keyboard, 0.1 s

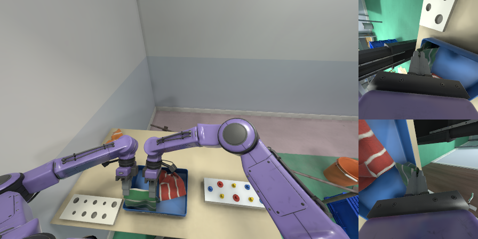R -117 603 152, -6 76 -65, -7 -65 -75, 4. L -235 603 161, -2 75 -66, 6 66 75, 3. Base. Head 3 44. Camera 1537, 0 70 72, 100 0 0

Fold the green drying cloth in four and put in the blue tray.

R> f4 w7 i1 x2 L> d1 f4 w7 i1 x2
